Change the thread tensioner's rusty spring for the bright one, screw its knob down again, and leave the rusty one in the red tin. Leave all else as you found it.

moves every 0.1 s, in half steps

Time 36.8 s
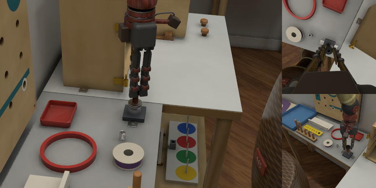C533 R507634466500600500463500593028e555475442

R501496496500384500500
R501496496500386500500
R501496496500386500500
R501496496500386500500
R504496497500384500500
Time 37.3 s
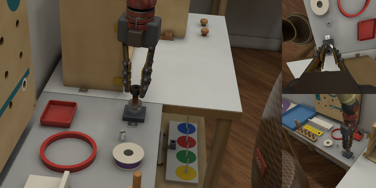C533 R506634466500600500403500525028e555475442

R504496497500384500500
R504494497500386500500
R502494498500390500500
R502494498500404500500
R502494498500424500500
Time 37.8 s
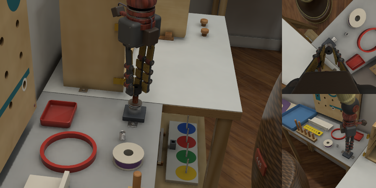C533 R506633466500600500426500432027e555474442

R502494500500456500500
R502496500
hold
hold
R499486496
R497478494500508500500
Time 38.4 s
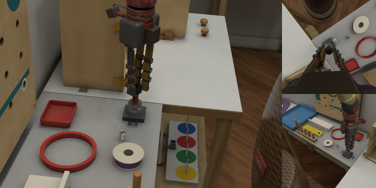C533 R506632466500600500441500420027e556474442

R488478490500546500500
R475484486498590502500
R462492478500612500500
R453500473500614500500
R453514473500614500500
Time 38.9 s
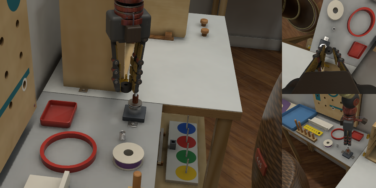C533 R500630463500600500404500471027e553474439

R457526475498616502500
R466534479498618502500
R477540485500618502500
R489550492500616500500
R495554495500616500500
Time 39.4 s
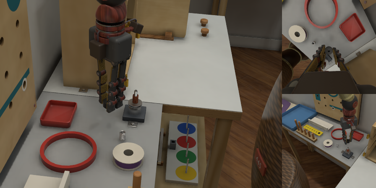C533 R490640458500600500435500576027e544483438

R499544496500616502500
R500532498500616502500
R502522500500616500500
R502516500500610500500
R502510500500570502500
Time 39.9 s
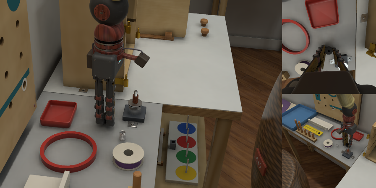C533 R490650457500600500533500594027e539489440

R502506498500526502512
hold
hold
R502498500
hold
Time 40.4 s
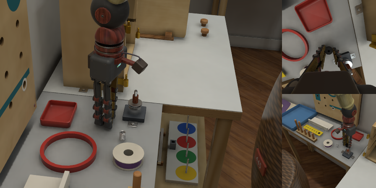C533 R490651457499600500544500590030e538490440

hold
hold
hold
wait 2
R502482498
R502464498
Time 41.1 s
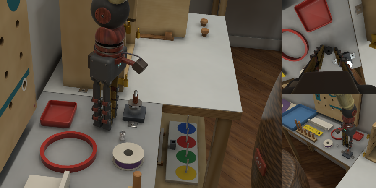C533 R490650457499600500543500590040e539490440

R502438500
R506422501
R513414506
R533422513500500498488
R559448529
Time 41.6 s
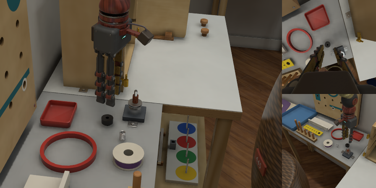C533 R491634458499600500543500590040e549476438

R576478540498502498500
R571510535
R549530524
R524538510
R507536503
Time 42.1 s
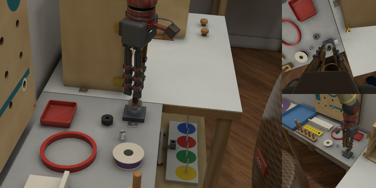C533 R507633466500600499544501590028e555475443

R502524498502500500500
R504512497
hold
R504498497
R502496498500500500482
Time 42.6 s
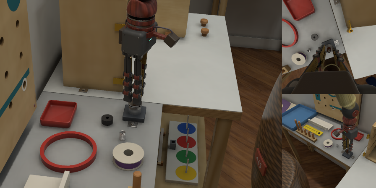C533 R507639466500600499544501590028e553478444

hold
R500498500
hold
hold
hold
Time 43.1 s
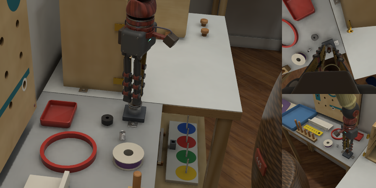C533 R507639466500600499544501590027e552478444

hold
hold
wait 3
R502496498500500500496
R502496498500500500504
hold
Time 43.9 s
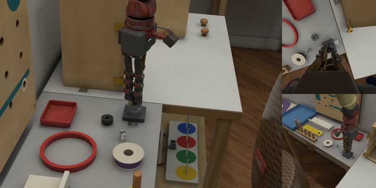C533 R507639466500600499544500590013e552478444

hold
hold
hold
hold
R504482497
R504464497
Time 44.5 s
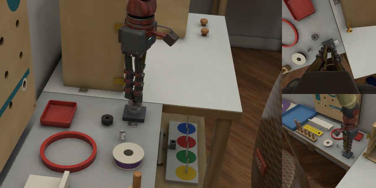C533 R507637466500600499544500590013e553477444

R502446498
R498442498502500502500
R473456496503496508500
R444476493507494515500
R415494490510490525500
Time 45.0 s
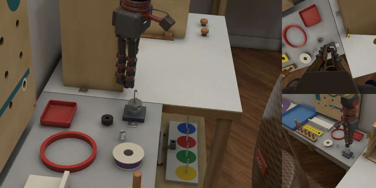C533 R499627465493600503541500591013e557471440

R396502487511488531500
R390506486512486535500
R390508486514486534500
R398518486511490531500
R409526489508492523500
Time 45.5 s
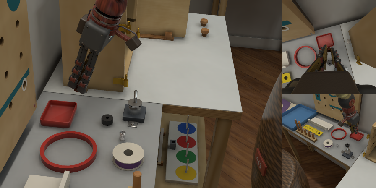C533 R470631462466594511531500595013e550478436

R434534491505494515500
R458530493
R481518495
R491506497
hold
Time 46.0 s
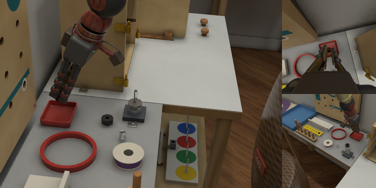C533 R462637461462592512529500596013e543485436

Re473498508
R502498502
Re478500504
hold
hold
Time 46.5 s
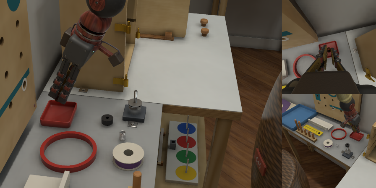C533 R461637461462592512530500596013e541484436

R504508499
R504520499
R502532502
R500534502
R500530502
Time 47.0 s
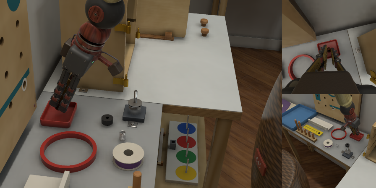C533 R461644461462592512529500596013e539490437

R502522502
R502514502
R504506499500500500511
R502500500
Re462488512
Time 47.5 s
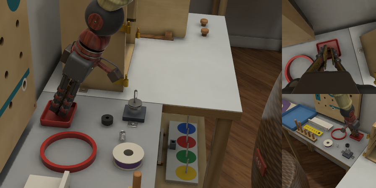C533 R461648461462592512530500596013e538493437

Re463488512
Re469490509
Re473492508
Re473492508
Re473492508
Re473492508
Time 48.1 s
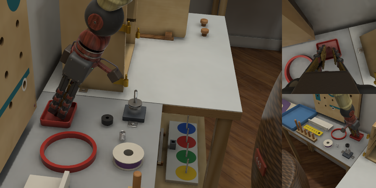C533 R461648461462592512530500596024e537493437

Re473492508
Re473492508
Re473492508
Re473492508
R504498501
R505498503
Re473492510
Re473492508
Re471492509
Re471492509
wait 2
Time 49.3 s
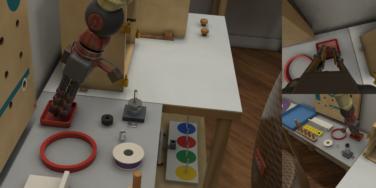C533 R461648462462592512530500596024e537493438

R506480499
R512462498
R525446492496508503500
R536446486492516501500
R529464489494512501500
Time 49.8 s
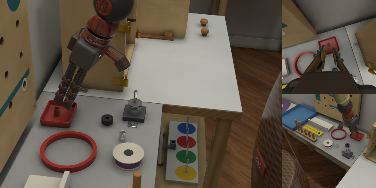C533 R465639460462592512535502594024e543485436

R512486496
R504500499500502498504
R523498490492516499500
R556494473482538503500
R582492458478552500500
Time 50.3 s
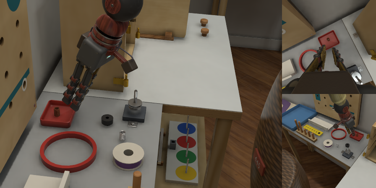C533 R471638457463592511548509587024e546482434

R590490455477556494500
R582498458477556484500
R577508461479552469500
R579512463477552461500e514508484
R585516462479552457500
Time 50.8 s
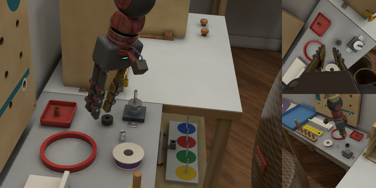C533 R488638445479598503581515556028e541471432

R599518472485550456500
R569508489494538466500
R532524495497516482500
R502524498497504494500
R498512500
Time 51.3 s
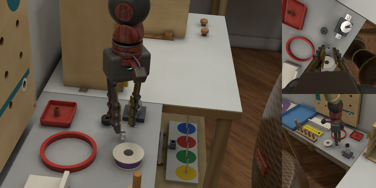C533 R499642442500600500593500536028e543478431

R502502500
hold
hold
hold
hold
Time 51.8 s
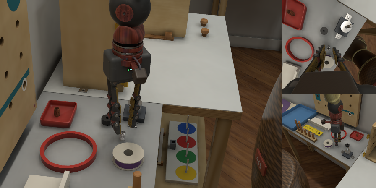C533 R500643442500600500593500536028e543478431

hold
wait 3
R500496500
hold
hold
hold
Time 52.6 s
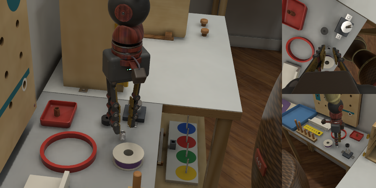C533 R499643442500600500593500536028e542478431

R502510500
R502522500
R502530498
R502528498
R502520500500498500500
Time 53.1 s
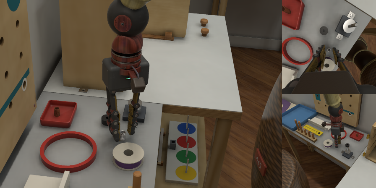C533 R499648442500600500593500536028e539483432

R502510500
R502502500500500500500
hold
hold
R502498500500500500482
hold
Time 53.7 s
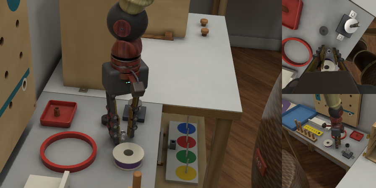C533 R499650442500600500593500537028e538484432

hold
hold
hold
hold
R502496500500500500495
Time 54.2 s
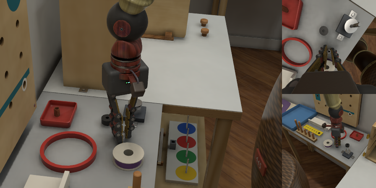C533 R499650442500600500593500537013e538484432

hold
hold
hold
R502480500
R502462500
R502434500
